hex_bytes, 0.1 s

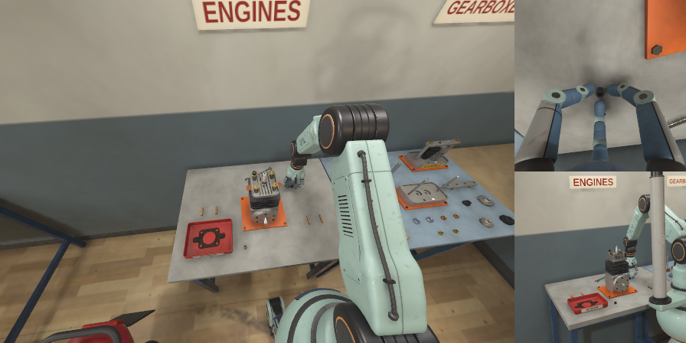R 181 726 519, 1 100 0, -79 1 61, 24, tips 0 -18 146, 16 12 147, -19 10 147. Base. Head -8 50. Camera 744, 0 77 64, 100 0 0

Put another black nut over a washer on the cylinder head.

8037FE810800800800D53800800800800800800800800800800800800800800
